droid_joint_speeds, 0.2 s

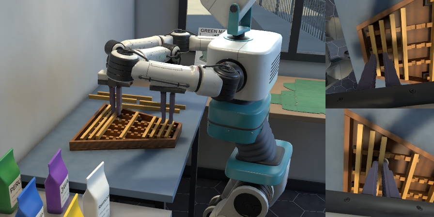R joints 88 -6 -87 54 -93 92 139, 523 60 899, 0 0 -100, -98 -19 0, 10. L joints 102 32 -96 132 -82 84 20, 290 90 924, 0 0 -100, 98 19 0, 16. Torso joints 331. Base. Camera -285 1523 1617, 35 -85 -39, -92 -39 2

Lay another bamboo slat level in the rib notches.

[-0.05, 0.00, -0.03, -0.01, -0.02, -0.05, 0.00, 1.00, 0.00, 0.00, 0.00, 0.00, 0.00, 0.00, 0.00, 0.88, 0.000, 0.000, 0.000, 0.00]
